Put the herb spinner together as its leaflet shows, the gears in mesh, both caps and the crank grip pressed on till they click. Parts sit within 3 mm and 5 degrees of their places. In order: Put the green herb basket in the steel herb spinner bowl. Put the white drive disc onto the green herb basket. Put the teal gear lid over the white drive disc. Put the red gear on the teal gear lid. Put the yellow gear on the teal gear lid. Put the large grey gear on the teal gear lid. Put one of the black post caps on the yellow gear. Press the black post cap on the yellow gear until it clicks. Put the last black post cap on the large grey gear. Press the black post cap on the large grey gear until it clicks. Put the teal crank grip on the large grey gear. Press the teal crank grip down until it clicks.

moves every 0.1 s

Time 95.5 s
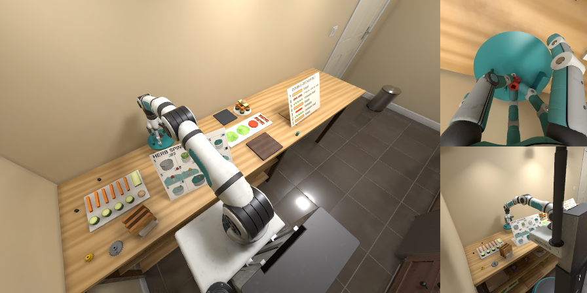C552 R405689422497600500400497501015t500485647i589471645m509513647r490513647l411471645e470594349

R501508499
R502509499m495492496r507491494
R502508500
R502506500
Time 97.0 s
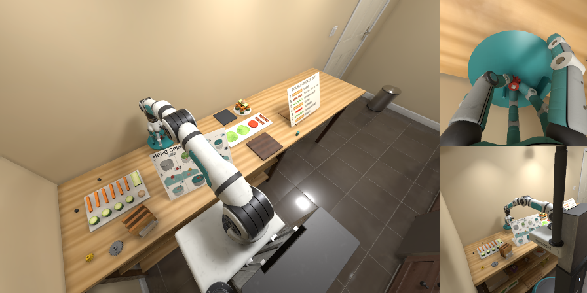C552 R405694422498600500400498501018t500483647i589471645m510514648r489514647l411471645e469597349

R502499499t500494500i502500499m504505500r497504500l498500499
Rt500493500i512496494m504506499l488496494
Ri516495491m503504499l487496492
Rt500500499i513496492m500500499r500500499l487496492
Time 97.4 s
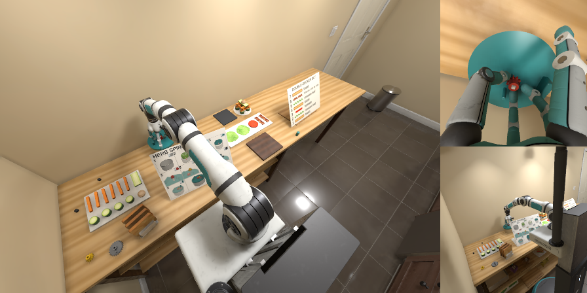C552 R405694422498600500400498501030t500477647i601467639m513519647r487518647l400468639e469597349

R501494499t500499500i511497492m501500500r499501500l488496491
R501489498i509497492l490497492
R499483493t500499500i507498494l493498494
R495479485i503499497
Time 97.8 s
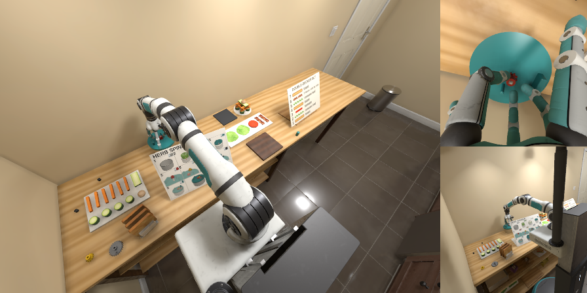C552 R404689420497600500400497501030t500477647i610464632m514518647r486518647l389464631e469593348

R490481473500501501500i504499496l498499498
R485486462500502501500
R481493453500503500500
R478499447500503500500
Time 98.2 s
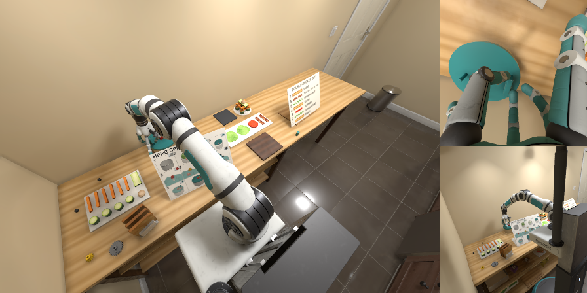C552 R397684405497600500400497504030t500477647i610464632m514519647r486518647l388464629e467581340

R477503445501502500500
R477503445501502500500
R478503445500503501500
R478503445500503501500
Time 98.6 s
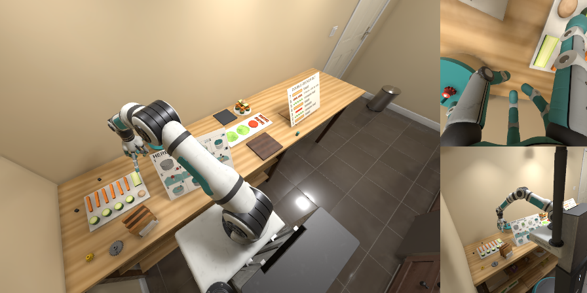C552 R386687378496600502400496509030t500477647i610464632m514519647r486518647l388463629e463574328

R477503445500502501500
R477504445500502500500
R478503445500503500500
R478503445500503501500
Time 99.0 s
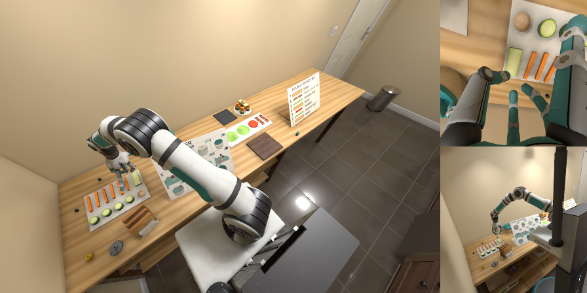C552 R375689353496600503401496512030t500477647i610464632m514519647r486518647l388463629e458572317

R479504445500502501500
R480505444500502501500
R482506444500502501500
R483506444501502501500
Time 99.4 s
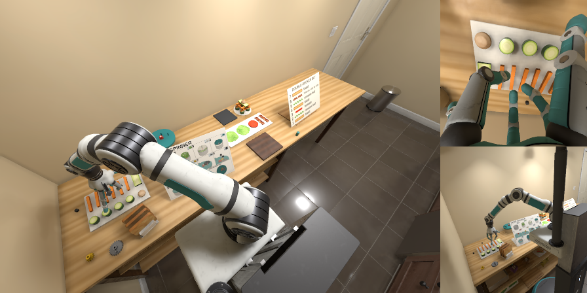C552 R366692329495600504401495516030t500477647i610464632m514519647r486518647l388463629e453572306

R485507443501503500500
R487508442500503500500
R489510442500502501500
R490510442500502501500
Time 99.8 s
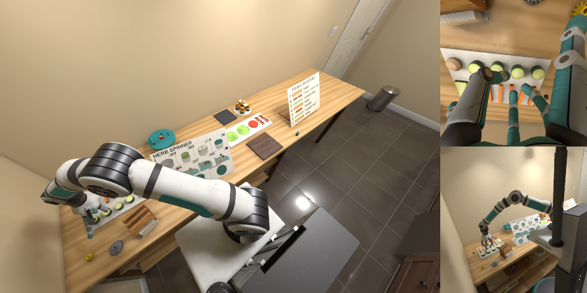C552 R360696303495600506402494520030t500477647i610464632m514519647r486518647l388463629e448575293

R492511442500503501500
R493512442500503501500
R494512442500502501500
R496513443500502500500
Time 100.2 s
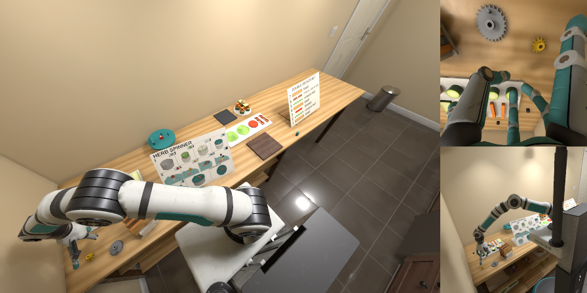C552 R357702277495600506403494524030t500477647i610464632m514519647r486518647l388463629e445581281

R497511449500502500500
R497509457500502501500
R498506469
R500503481500501500500
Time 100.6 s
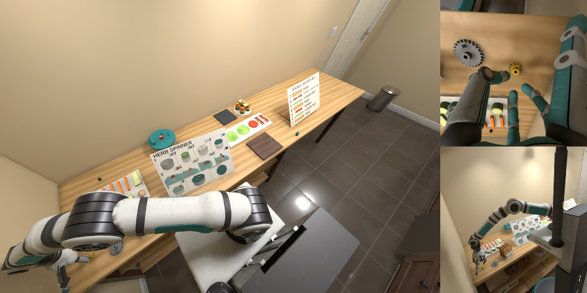C552 R356706261495600507404493526030t500477647i610464632m514519647r486518647l388463629e444587272

R501500491
hold
hold
R501499501
hold
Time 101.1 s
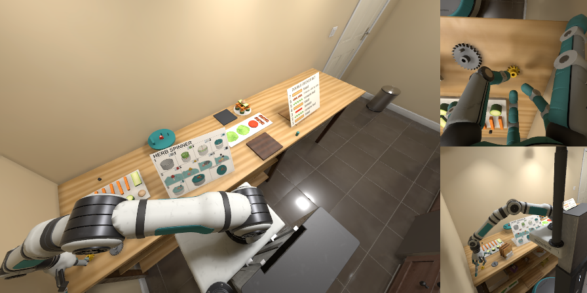C552 R355706259495600507404494527030t500477647i610464632m514519647r486518647l388463629e444588270

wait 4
R501499500
hold
hold
hold
R500511502500500501500
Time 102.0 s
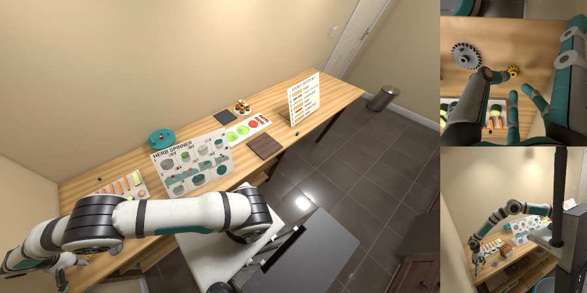C552 R355707259495600507404493527030t500477647i610464632m514519647r486518647l388463629e443588270

R499522504
R500524503
R501519501t500502500i503499497m499499500r501498500
R501511500t500505500m497496500r503496500
